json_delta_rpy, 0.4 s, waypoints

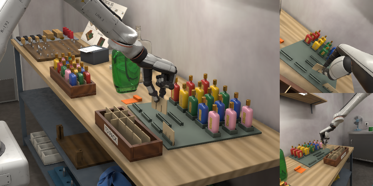R 748 220 132, 10 0 -99, 99 3 10, 0, tips 21 54 176, 24 73 178, 9 64 89, -14 61 80, -31 60 72. Base. Camera -34 -1171 742, 42 84 -35, 89 -45 0

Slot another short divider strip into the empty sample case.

{"arm": {"position": {"x": 10.7, "y": 10.7, "z": 44.2}, "rotation": {"roll": 0.4, "pitch": 0.2, "yaw": 16.0}, "thumb": {"thumb_x": 1.0, "thumb_y": 10.2, "thumb_z": -3.3}, "index": {"index_x": 1.6, "index_y": -8.8, "index_z": -3.7}, "middle": {"middle_x": 0.0, "middle_y": 0.1, "middle_z": -0.2}, "ring": {"ring_x": 0.5, "ring_y": -0.3, "ring_z": -0.2}, "little": {"little_x": 0.5, "little_y": 0.0, "little_z": -0.2}}}
